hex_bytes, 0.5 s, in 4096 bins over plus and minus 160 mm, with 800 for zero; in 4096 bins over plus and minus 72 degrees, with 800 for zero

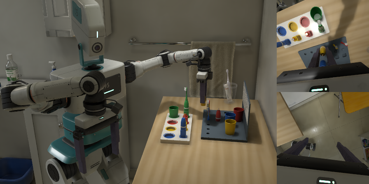R -143 566 915, 0 100 0, -67 0 -74, 128. L 325 676 1659, 1 100 0, 38 -1 92, 26. Base. Camera 816, -1 35 94, 100 4 0

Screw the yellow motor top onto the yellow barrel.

800800800800800800000A532E38317FF80765CD86800800800
